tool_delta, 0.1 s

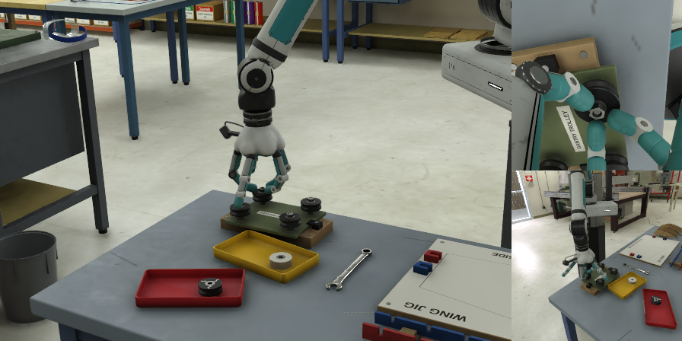R -10 631 1567, 3 100 -4, 99 -3 -10, 20, tips 0 -18 133, 113 -37 129, 11 14 132, -11 15 133, -113 -37 129. Base. Camera 690, -1 35 94, 100 4 0

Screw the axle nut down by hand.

R501501500500500501494t500504500i500500500m498497500r503496500l500500500
